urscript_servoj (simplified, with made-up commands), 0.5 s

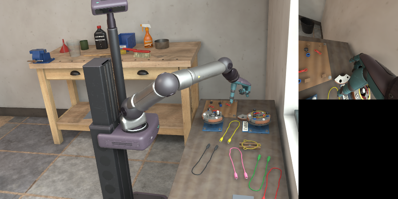R joints 36 56 88 90 -60 51 7, 569 208 116, 0 0 -100, 66 75 0, 68, tips 15 -10 124, 15 103 125, 6 43 75, -10 40 66, -22 39 59. Torso joints 571. Base. Camera 662 -1427 829, -31 87 -39, 95 29 -10
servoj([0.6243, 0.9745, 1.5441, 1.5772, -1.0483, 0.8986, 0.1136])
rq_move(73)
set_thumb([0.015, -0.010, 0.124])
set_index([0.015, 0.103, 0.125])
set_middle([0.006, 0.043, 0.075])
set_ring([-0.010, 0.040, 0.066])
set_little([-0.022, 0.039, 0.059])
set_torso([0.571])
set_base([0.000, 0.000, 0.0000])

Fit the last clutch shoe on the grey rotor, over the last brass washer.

servoj([0.6136, 0.8618, 1.4280, 1.7144, -1.2582, 0.7273, 0.2461])
rq_move(170)
set_thumb([0.015, 0.016, 0.124])
set_index([0.015, 0.078, 0.125])
set_middle([0.006, 0.044, 0.074])
set_little([-0.021, 0.039, 0.059])
set_base([0.000, 0.000, 0.0001])
